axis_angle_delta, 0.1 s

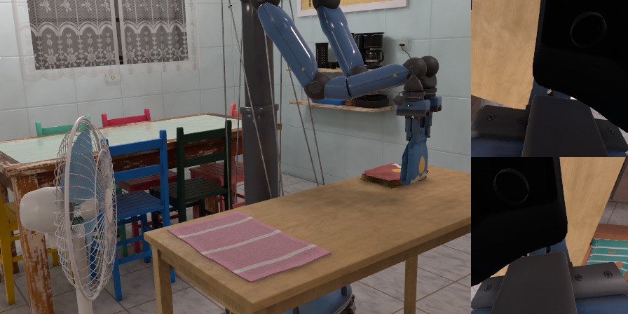R 554 -59 1014, 0 0 -100, 100 0 0, 10. L 553 60 1014, 0 0 -100, -100 0 0, 11. Base. Camera 1155 -1718 1348, -62 75 -22, 78 63 -4

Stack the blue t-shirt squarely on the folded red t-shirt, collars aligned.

right position: 0.0 0.0 0.0; rotation: 0.11 -0.41 0.90 0.1; gripper: 0.5
left position: 0.0 0.0 0.0; rotation: 0.42 -0.13 0.90 0.2; gripper: 0.5
base: 0.0 0.0 6.6
